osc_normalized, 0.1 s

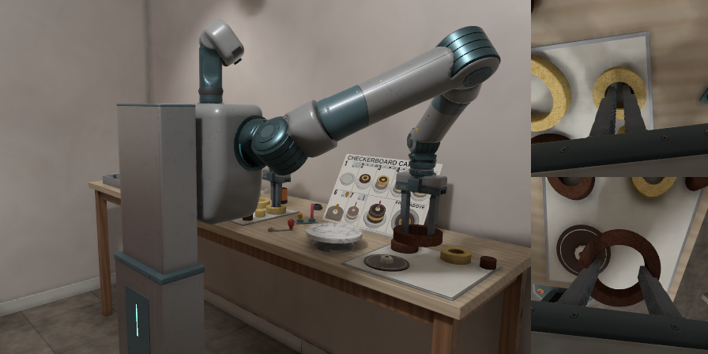R 482 -387 119, 0 0 -100, 0 -100 0, 66. L 672 361 28, 0 0 -100, 0 -100 0, 12. Base. Camera -660 -952 475, 68 71 -17, 72 -69 1

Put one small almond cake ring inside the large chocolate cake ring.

[0.009, 0.150, 0.016, 0.000, 0.000, 0.000, -0.06, 0.000, 0.000, 0.000, 0.000, 0.000, 0.000, 0.81, 0.000, 0.000, 0.000]
